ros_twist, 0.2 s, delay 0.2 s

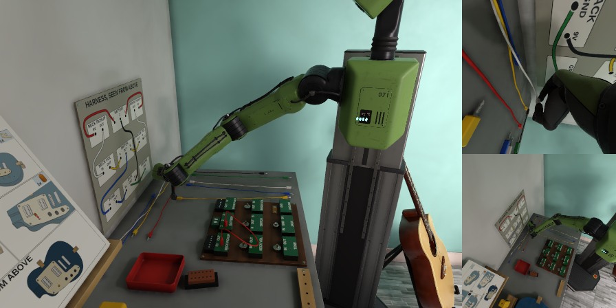R 143 -737 851, -83 -23 -51, 20 -97 12, 0, tips 17 35 106, 19 56 108, 7 44 67, -10 42 59. Base. Camera 1025 8 1412, -82 -42 -38, -45 90 -2

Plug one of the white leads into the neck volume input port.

twist: {linear: {x: -0.005, y: -0.001, z: 0.075}, angular: {x: 0.00, y: 0.00, z: 0.00}}
gripper: {position: 0.000}
thumb: {thumb_x: 0.000, thumb_y: 0.000, thumb_z: 0.000}
index: {index_x: 0.000, index_y: 0.000, index_z: 0.000}
middle: {middle_x: 0.000, middle_y: 0.000, middle_z: 0.000}
ring: {ring_x: 0.000, ring_y: 0.000, ring_z: 0.000}
cmd_vel: {linear: {x: 0.000, y: 0.000}, angular: {z: 0.00}}
